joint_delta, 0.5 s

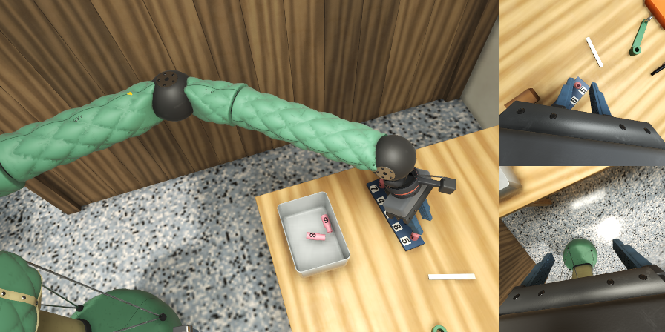R joints 101 50 -85 123 -77 98 -106, 620 -169 294, 0 0 -100, 0 -100 0, 110. L joints 86 23 -87 58 93 -59 -14, 1092 84 113, 33 -36 -87, -73 -68 1, 30. Torso joints 588. Camera 817 -199 956, -9 52 -85, 98 -11 -17

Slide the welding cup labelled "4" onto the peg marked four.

L495499502499495510496500
